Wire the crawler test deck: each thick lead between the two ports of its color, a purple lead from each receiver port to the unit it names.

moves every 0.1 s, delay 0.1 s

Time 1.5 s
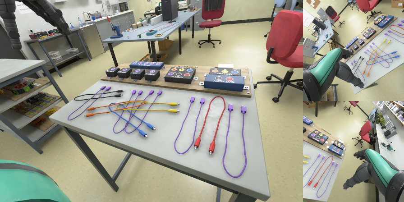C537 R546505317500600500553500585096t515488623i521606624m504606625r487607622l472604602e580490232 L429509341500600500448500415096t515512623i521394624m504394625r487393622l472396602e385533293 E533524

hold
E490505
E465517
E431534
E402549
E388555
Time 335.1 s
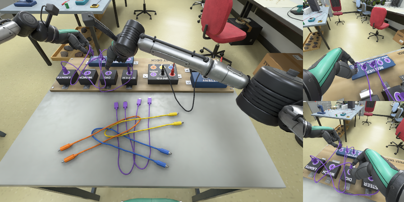C551 R452580361444583502504500600002t514534624i516558626m507545563r490543556l478542551e556553299 L426584390557582502503500400002t513466624i516442626m507455563r490457556l478458551e392540281 E500540

R499505498498503501500 L498507499498493495500
R499505498498503501500 L499506498498494496500
R499505498 L499505499499496497500
R500504499 L500504499
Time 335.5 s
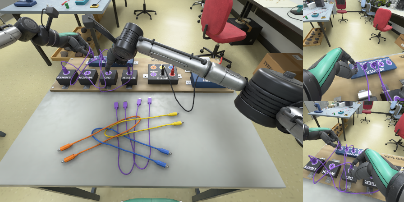C551 R452582360444583502508503600002t514534624i516558626m507545563r490543556l478542551e555554298 L426587390561579505511497401002t513466624i516442626m507455563r490457556l478458551e391541280 E500540

R500504500 L500504500
R500504500 L500503500
L500503500
Rt501511497i502488496l501500500 Lt502489497i502510497
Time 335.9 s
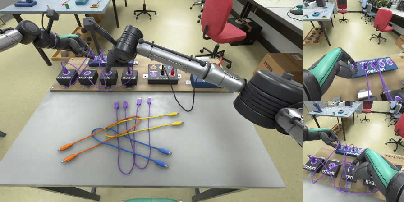C551 R452583361444582502508503600002t514534624i516558626m507545563r490543556l478542551e555555298 L425588390562578506512497401002t514466624i516442626m507455563r490457556l478458551e391542280 E500540

Rt501513496i502486495 Lt502487496i502512496
Rt501515495i502484494m500500499 Lt502486496i502514496
Rt502517495i503483494 Lt502484495i502515495
Rt502518494i503482493 Lt502483494i503517493m500500499
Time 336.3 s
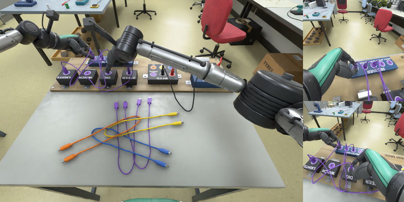C551 R452583361443582502508503600002t514534624i516558626m507545563r490543556l478542551e555555298 L425588390562578506512497401002t514465624i516441626m507455563r490457556l478458551e391542280 E500540

Rt502519493i503481493 Lt502482493i503519492
R500501500 L501502500
R500498500 L501502500500502501500t502482494i503519493
R500497500 L501504500
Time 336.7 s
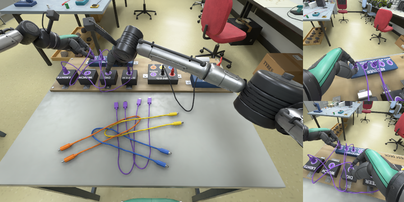C551 R452583361444583502508503600001t514535624i516558626m507545563r490543556l478542551e555555298 L426588390562578506512497401001t514465624i516442626m507455563r490457556l478458551e391542280 E500540

R499497500502499500500t502515495i503482494 L501506500
Rt501510497i502487496r500500499l500500499 L500506499501497500500
R500501501t502508498i502489497 L499507498503491501500
R500503501m500500501l501500500 L498507498503494501500
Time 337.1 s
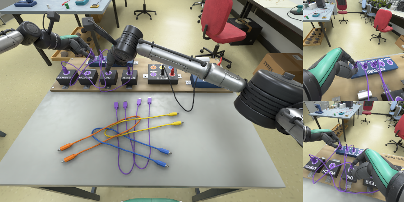C551 R452583360444583503507501600002t514535624i516558627m507545562r490543556l478542551e555555298 L425589390562578508514499401001t515465624i516442626m507455562r490457556l478458551e391542280 E500540

R500505501t502509497r500500501l501500501 L499506499502506500500
R499506500t501510497 L500506502499514500500
R499507501t501511497i501489496 L502505503496515500500
R499507500501503500500t501512496i502487495 L504505502494507501500
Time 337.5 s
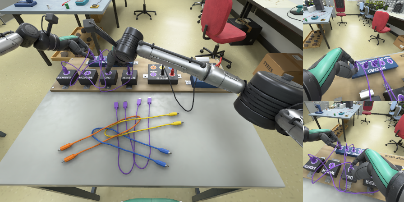C551 R452584361443582503507501600002t514534624i516558627m507545563r490543556l478542551e555555298 L425589390562578507509502400001t515465624i516442626m507455562r490457556l478458551e391544280 E500540

R498508498503509499500t501514496i502485495r500500499e496502499 L505505500494496501500
R497507498504506499500t501516495i503484494m500500499 L503505499495488501500
R497506499502495499500t501516495i503481493 L501505499496485501500e488488491
R499507502499486499500t502517494i504478491l500500499 L500505499499491500500e491493493
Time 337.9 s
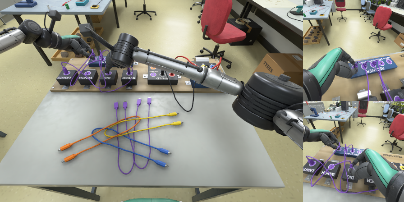C551 R451584361444582510513497599001t515536624i516559627m507545563r490543556l478542551e554556299 L426589391561579504513494401001t514464624i516441626m507455562r490457556l478458551e393543282 E500540

R501506504496486499500 L499505499503503500500e497502497
R502506503494494499500 L499506500504509500500
R503505502493504500500i501479492 L499505500
R502505501495511500500
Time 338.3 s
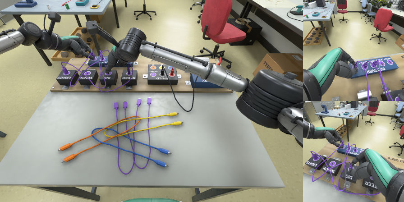C551 R451585361444583499500501600001t516535624i519558626m507545563r490543556l478542551e556554299 L426589391562579505511498401001t515465624i516442626m507455562r490457556l478458551e391542281 E500540

R500505500498512499500
R498505498501507499500
R498505499502499499500
R499505500502495499500 Lt500482494
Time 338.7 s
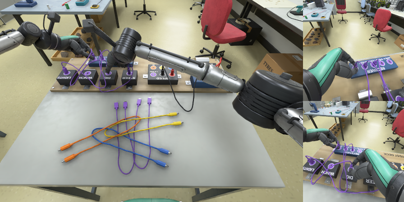C551 R452584361443582505512503599001t516536624i516558626m507545562r490543556l478542551e554555299 L426589391562579505511498401001t515465624i516442626m507455562r490457556l478458551e391542281 E500540

R499505500
R499505500500498500500t500517494i504479491
R499505500500499500500
R499505500
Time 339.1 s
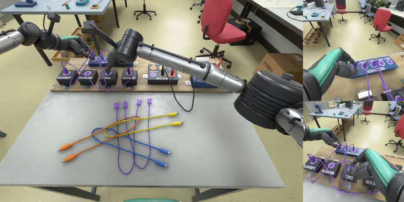C551 R452585361443582503507501600001t516535624i517558626m507545562r490543556l478542551e555555299 L426589391562579505511498401001t514464624i516441626m507455562r490457556l478458551e391542281 E500540

hold
hold
R499506500499498499500t500523491i502475489
R499507500500496499500t500524490i502474488
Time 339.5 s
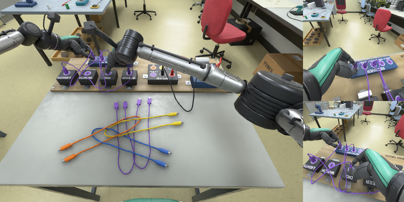C551 R452585361443582503507501600001t516535624i518558626m507545562r490543556l478542551e555555298 L426589391562579505511498401001t514464624i516441626m507455562r490457556l478458551e391542281 E500540

R499508500500495500500i503473488
R500509500499495500500
R500510500499501499500
R499511500499507499500
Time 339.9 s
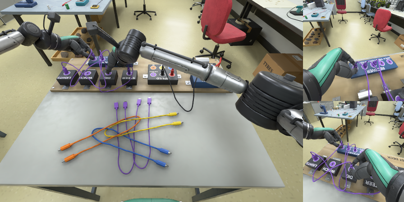C551 R451585361443582500501501600001t514536624i516559626m507545562r490543556l478542551e556555298 L426589391562579505511498401001t514464624i516441626m507455562r490457556l478458551e391542281 E500540

R498511499499505499500e497501500
R499511500499499499500
hold
R499510500499498499500
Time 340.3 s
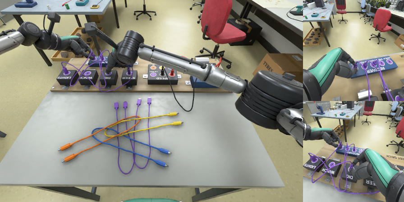C551 R451585361443582503505500600000t514536624i516559626m507545562r490543556l478542551e556555299 L426589391562579505511498401001t514464624i516441626m507455562r490457556l478458551e391542281 E500540

R499510500
hold
hold
R499507500t501512496i503485495 L500504500t501491497i502510497
R500504500t500499500i500499500 L500503500t501500500i500501500
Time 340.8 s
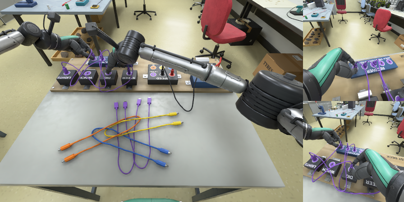C551 R451585361443582502504500600000t514536624i516559626m507545562r490543556l478542551e556555299 L426589391562579505511498401001t513464624i516441626m507455562r490457556l478458551e391542281 E500540

R499502500i500501500 L501502500t500501500i500499500
R499500500499500499500t500499500i499501500 Lt500502500i500499500
Rt500498500i500501500 Li500498500
R500498500500499498500t500498500i500502500 L500499500500500502500t500502500i500498500
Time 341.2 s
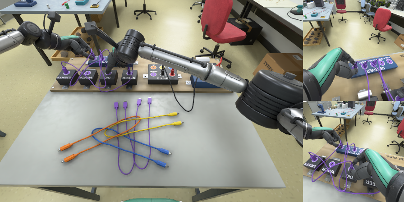C551 R451585360444583501504501600004t515534624i516561627m507545562r490543556l478542551e556554298 L426589390561579505511498401004t514466624i516439627m507455562r490457556l478458551e391542280 E500540

R499496500501496492500t500495500i499505499m500499504r500498504l500499503 L502496500499500509500t500505500i499495499m500501504r500502503l501502502
R497493501501493484500t500496500i499503498r500499503 L504493500499500518500t501503500i500497499r500503504l500501503
R496491501501491479500t500498500m500499508r500498507l501498506 L506491500498500523500m499501508r500502507l501502505
R496492501501491478500m499500505r500500504l501499503 L506492500498500525500m499500505l500501504
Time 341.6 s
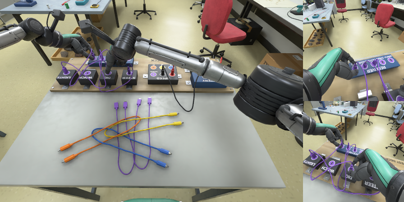C551 R451584361452588500499500600009t514530624i515564626m507544566r490542559l478541553e553551299 L427588390552585504511498401010t514470624i515436626m507456565r490459559l478459553e392539281 E500540

R496493500502491478500i500499500r500500504l500500502 L506492500498500525500i500501500m499500504r500500504
R495493500502490478500m500500502r500500502l500500502e469471501 L506493500499501525500m500500502l500500502
R495493500502490478500m500500502r500500502e468468499 L506493500499501524500m500500502r500500502
R496493501502491479500m500500502r500500502e468473495 L505493500499500523500m500500502r500500502l501500502e517481512
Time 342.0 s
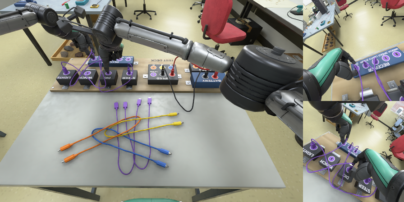C551 R451582361478597498488500599009t514530624i515565625m506544570r490541563l478540556e541541300 L428586390525597501511498401010t515470624i516436626m506456571r490460564l478460557e396530284 E500540

R497496500501495486500m500500502r500499501l500500502 L503495500499500515500m500500502
Rm500500502r500499501 Lm500500502
Rm500500502r500499501
R500500500l501499501
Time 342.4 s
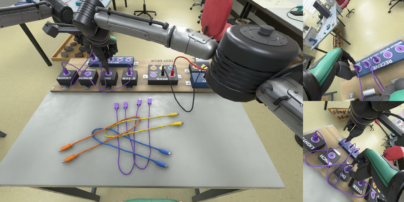C551 R450580361502600499478502598009t515530624i515564625m506543573r490541565l478540559e532534299 L428584390500600499510499401009t515470624i516436626m506456573r490460566l479460559e400525287 E500540

hold
hold
R501499500t500503500i500496500 L500500500t500495500i500506500
R501499501 L500499501
Rt500503500i500496500 Lt500495500i500506500
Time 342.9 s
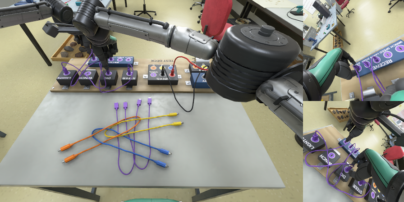C551 R451580361501600499478502598006t515531624i515562625m506543574r490540566l479539560e533534299 L428585390500600499510499401006t515468624i516439626m506456574r490460566l479460559e400525287 E500540

R500500501t500503500i500496500 Lt500496500
R500502500i500496500 L500502500t501496499i501506498
R500504500t500503500 L500504500t500499500i500501500
R500505499t500503500 L500506500t501496499i501505499
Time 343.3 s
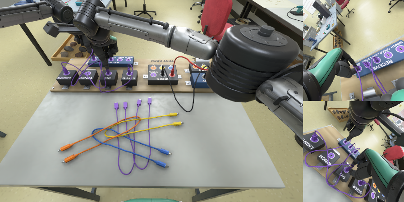C551 R451580362501600499478502598001t515534624i516557625m506543574r490540566l479539560e533534299 L428585391500600499510499401000t515463624i516445625m506456574r490460566l479460559e401526288 E500540

R500505500t500501500i500497499l500500499 L501506499t501490497i502510497m500500497r500500497l500500498
R500504500t501507498i502491497m500500498r500500498l500501498 L500506499t502484494i503516493
Rt502514495i503484494m500500497r500500497l501500497 Lt501487496i502513495m500500497r500500497l501500497
Rt502518493i503481492m500500497r500500497l501500497 Lt501491497i501509496m500500497r500500497
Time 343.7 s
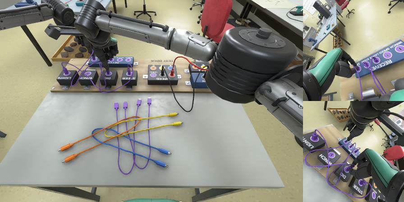C551 R450581362501600499478501598000t515536624i516555625m506543574r490540566l479539559e532535299 L428585391500600500510500400000t515462624i517447625m506456572r490460564l478460557e400526288 E500540

Rm500500497r500500497l501500497 Li501509497m500500497l501499498
Rm500500497r500500497 Lt501493498i501507498m500500497r500500497l500500498
Rt503510496i495492496m500500497r500500497l500500498 Lt501494498m500500497l500500498
Rt503503499i496499499m500500497r500500497l500500498 Li501506498m500500497r500499497l500500498
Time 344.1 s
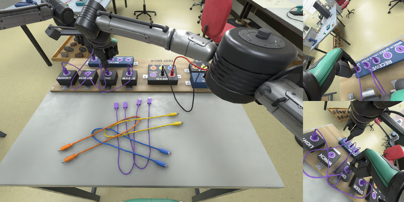C551 R450582362501600499478501598000t513549619i522541620m506544569r490540561l479539555e532535299 L428585391500600500510500400000t515462624i516447625m506456568r490460560l479460554e400526288 E500540

Rt504502500i497498499m500500497r500500497l500500498 Lt501494498m500500497l500499498
Rt504489506i497513505m500500506r500500504l500500504 Lt501495499i501504499
Rt504489505m500500506 Lt500496499i500503499m500499500r500499500l500499500
Ri498512504m500500506 Lt500497499i500502499m500500502r500499501l500500502
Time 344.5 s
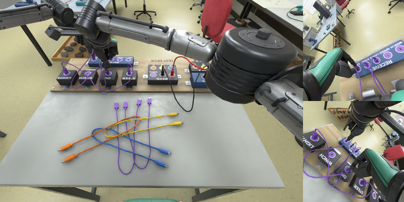C551 R451582362501600499478502598000t508547621i518546622m506543570r491539561l479539556e532535299 L428585391500600500510500400000t515463624i517447625m506456565r490459558l478459552e400526288 E500540

Rm500500503r500500502l500500502 Lt500498499m500500503r500500502
R500500501r500500502l500500502 Lt501494498i501505498m500501504r500501503l501501503
R500500502t505496502 Lt501487496i502512496m500500501r500500501l501501501
Rt505497501 Lt502480493i503518492m500500499r500499499l501500499
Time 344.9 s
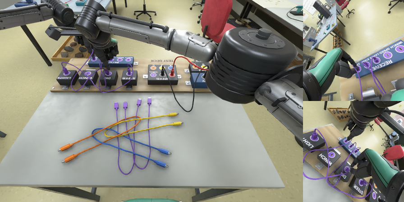C551 R451582362501600499478501598000t512540623i516556625m506543575r491540565l479539559e532535299 L428585391500600500510500400000t515463624i517447625m506456568r490459561l479460555e400526288 E500540

Lm500500497r500500497
R500500500t504497501 L500500500500500500500i502518492m500500497r500499497l500499498
Lm500500497l500499498
R500500501 Lr500499498
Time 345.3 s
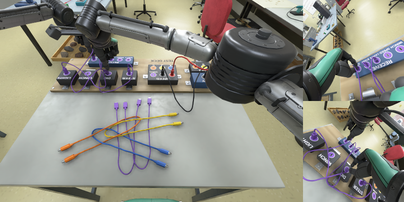C551 R451582362501600499478502598000t517537624i516556626m506543575r491540566l479539560e533535299 L429585391500600500510500400000t514459623i520447625m506456565r490458558l479459553e400526288 E500540

Rt499500500 Li501519491m500499498l500499498
Rt498501500
hold
L498502499
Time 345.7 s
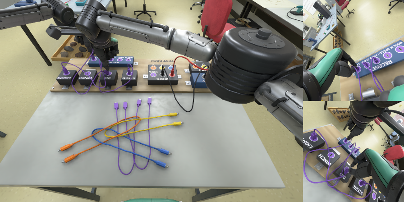C551 R451582362501600499478502598000t516537625i516556626m506543575r491540566l479539560e532535299 L429585391500600500510500400000t513458623i516447625m506455563r490458557l478458551e400526288 E500540

L497505499
R499501500 L497507498
R499501502 L497507498
R499501503 L496509499
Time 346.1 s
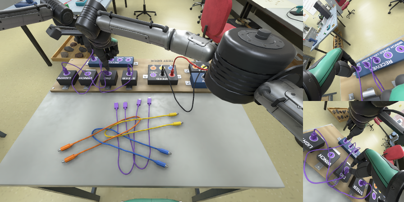C551 R451582362501600499478501598000t515537625i516556626m506543575r491540566l479539560e532535299 L428585391500600501510501400000t513458623i516447625m506455563r490458557l478458551e400526288 E500540

R499500504 L496510499
R500500504 L496512499
R500500504 L497513500t503484493r499499499
R500500503 L498510500
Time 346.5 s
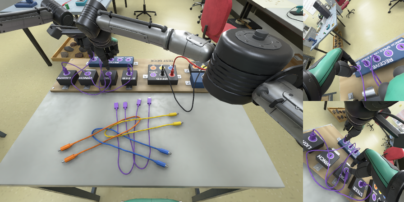C551 R451582364501600499478502598000t515537625i516556626m506543575r491540566l479539560e531535299 L427588390500600500510500400000t515459623i516447625m506455563r490458557l478458551e399527287 E500540

R499499502 L500509500
R500500502 L500508500
hold
L500501499
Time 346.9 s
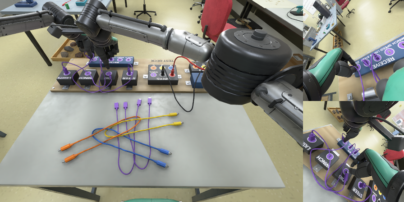C551 R451582364501600499478502598000t515537625i516556626m506543575r491540566l479539560e531535298 L427590391500600500510500400000t514459623i516447625m506455563r490457556l478458551e400528287 E500540

L500495499
L500492499
R500499500
L501496500
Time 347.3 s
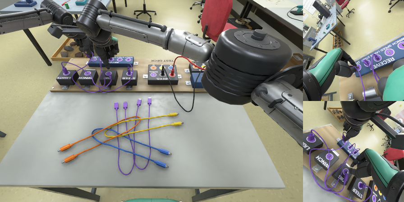C551 R451582364501600499478502598000t515537625i516556626m506543575r491540566l479539560e531535298 L427588390500600500510500400000t514459623i516448625m506455563r490457556l478458551e399527287 E500540

hold
hold
hold
hold
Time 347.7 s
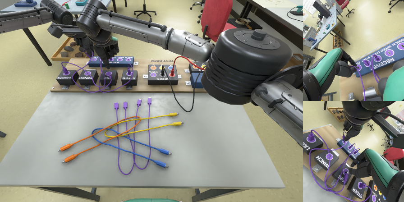C551 R451582364501600499478502598000t515537625i516556626m506543575r491540566l479539560e531535298 L427587390500600500510500400000t514459623i516447625m506455563r490457556l478458551e400527287 E500540

R500493499t499495500i499505500
R500487498501499500500t500490500i499510500
R501484495506491498500
R502488493512482495500
R502493492515476493500
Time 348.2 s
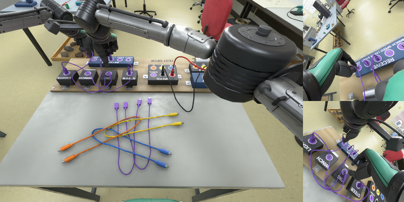C551 R451578364502600502474499597009t515529625i515564625m506543575r491540566l479539560e533534299 L427587390500600500510500400000t514459623i516448625m506455563r490457556l478458551e400527287 E500540

R501497492516474492500e527496504
R501499492516474492500 L500500499
R501500492517474493500
R502502492516474493500
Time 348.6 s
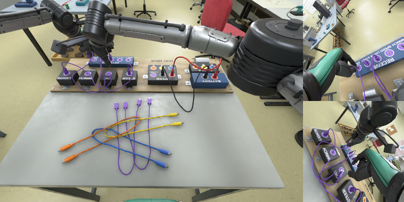C551 R451576362508596525442484580012t515527625i515566625m506543575r491540566l479539560e543533301 L427588390500600500510500400000t514459623i517447625m506455563r490457556l478458551e400527287 E500540

R502503492516473492500
R502502493516473492500e524497500
R502502493517473493500e524496499
R503503493517474493500e523496498
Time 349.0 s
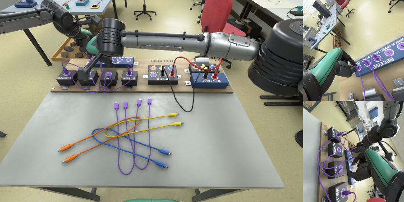C551 R452577360503587549416476548012t515527625i515566626m506543575r491540566l479539560e553533301 L427588390500600500510500400000t514459623i517448625m506455563r490457556l478458551e399527287 E500540

R503503493516474493500
R503504494516474492500
R503503495516474492500
R503503495516474493500
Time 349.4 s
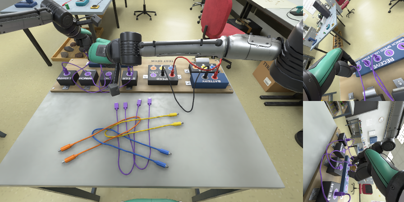C551 R453578358490574567403478509012t515527625i515566626m506543575r491540566l479539560e562531301 L427588390500600500510500400000t514459623i517448625m506455563r490457556l478458551e399527287 E500540

R503503494516474493500
R504504493514477494500
R504504492511481495500
R503503494507488497500
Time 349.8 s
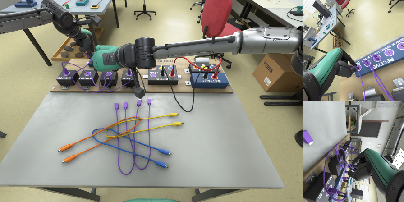C551 R453579356471560575405490472012t515527625i515566626m506543575r491540566l479539560e565525299 L427588390500600500510500400000t514459623i517448625m506455563r490457556l478458551e399527287 E500540

hold
hold
hold
hold
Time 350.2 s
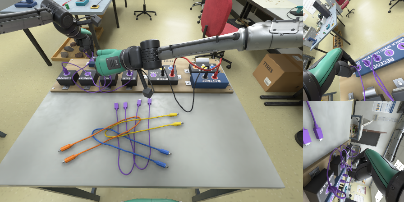C551 R454579355465556575408495461012t515527625i515566626m506543575r491540566l479539560e566522299 L427588390500600500510500400000t514459623i517448625m506455563r490457556l478458551e399527287 E500540

R499504500
R499509500
R499514500499501499500
R499516500
R499514500
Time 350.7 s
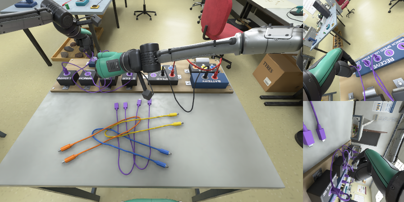C551 R454583355465556575408495462012t515527625i515566626m506543575r491540566l479539560e565525299 L427588390500600500510500400000t514459623i517448625m506455563r490457556l478458551e399527287 E500540

R498511499
R497505499
R496502498
R496499497
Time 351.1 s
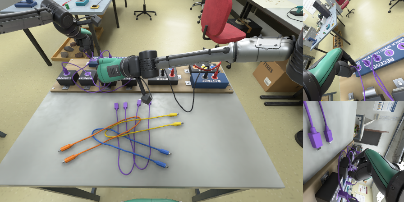C551 R453587354466557575408495462012t515527625i515566626m506543575r491540566l479539560e565529300 L427588390500600500510500400000t514459623i517448625m506455563r490457556l478458551e399527287 E500540

R495498497
R495498497
R495498498
R496499498
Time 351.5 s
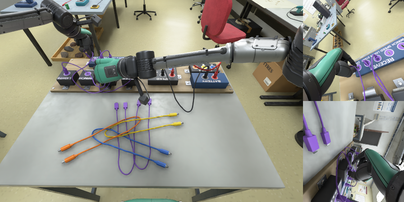C551 R451587354466557575408495462012t515527625i515566626m506543575r491540566l479539560e563529300 L427588390500600500510500400000t514459623i517448625m506455563r490457556l478458551e399527287 E500540

R496498499
R498499499
Rt500501499
hold
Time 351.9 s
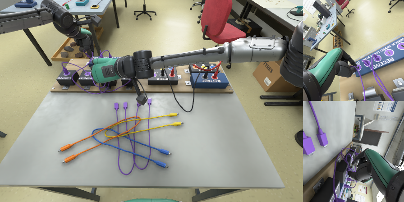C551 R449586353466557575408495462013t515527625i515566626m506543575r491540566l479539560e562529300 L427588390500600500510500400000t514459623i517448625m506455563r490457556l478458551e399527287 E500540

hold
hold
hold
R498499499
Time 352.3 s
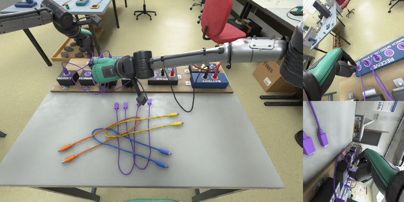C551 R449586353466557575408495462012t515528624i515566626m506543575r491540566l479539560e563529300 L427588390500600500510500400000t514459623i517448625m506455563r490457556l478458551e399527287 E500540

R495498498
R494498497
R494498497
R495499497
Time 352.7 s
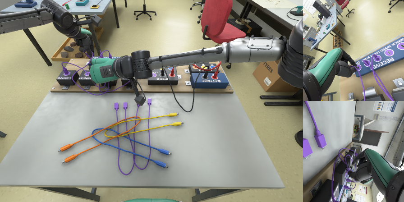C551 R448586352466557575408495462012t515528624i515566626m506543575r491540566l479539560e561529300 L427588390500600500510500400000t514459623i517448625m506455563r490457556l478458551e399527287 E500540

R495499498
R497499499
hold
R503498501
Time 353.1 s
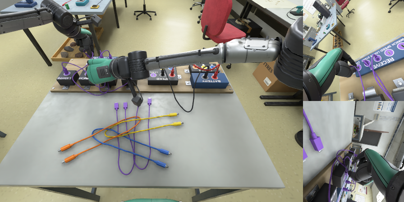C551 R446586352466557575408495462012t515528624i515566626m506543575r491540566l479539560e560530301 L427588390500600500510500400000t514459623i517448625m506455563r490457556l478458551e399527287 E500540

R506498502
R509498503
R509500503
R508501503
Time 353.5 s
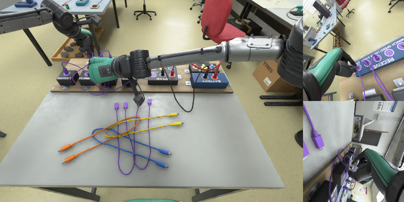C551 R448585352466557575408495462012t515528624i515566626m506543575r491540566l479539560e562529300 L427588390500600500510500400000t514459623i517448625m506455563r490457556l478458551e399527287 E500540

R505502502
R503501501
hold
hold
